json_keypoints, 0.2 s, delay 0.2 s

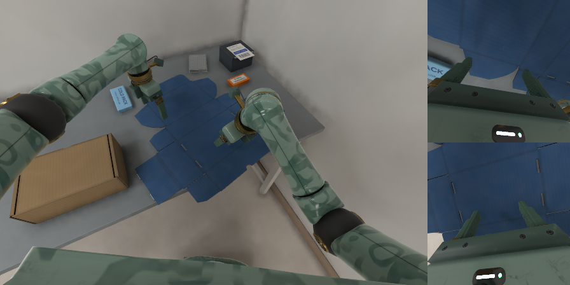R 504 -11 60, 31 31 -90, 71 -71 0, 84. L 612 263 50, -3 -5 -100, -63 -78 6, 110. Base. Camera 145 6 544, 56 5 -83, 9 -100 0
{"right": {"points": [466.7, -48.3, 167.6, 467.1, 25.5, 59.6, 540.5, -48.2, 59.6]}, "left": {"points": [615.7, 269.3, 169.6, 571.0, 212.6, 53.9, 652.3, 313.6, 45.9]}, "base": [0.0, 0.0, 0.000]}

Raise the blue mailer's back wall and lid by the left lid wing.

{"right": {"points": [463.4, -46.5, 124.7, 463.2, 27.1, 16.5, 537.0, -46.2, 16.5]}, "left": {"points": [615.9, 269.6, 170.1, 571.3, 212.8, 54.3, 652.6, 313.9, 46.4]}, "base": [0.1, 0.0, 0.000]}
